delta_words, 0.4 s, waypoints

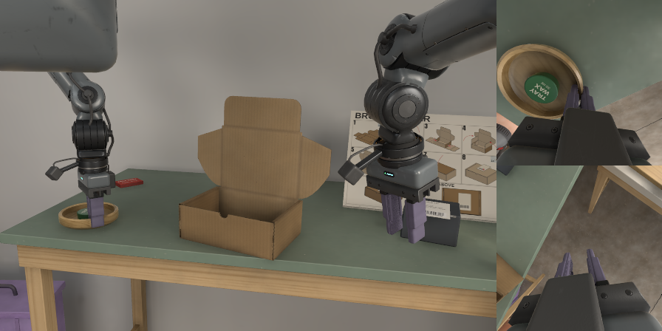R 256 240 604, 23 96 15, 54 0 -84, 30. L -355 354 907, 0 100 0, 59 1 -81, 8. Base. Camera 376, 0 23 97, 100 -2 0

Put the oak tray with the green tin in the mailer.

R right 0 L right 1 up 24 tipaway 0 close 8 B500500500
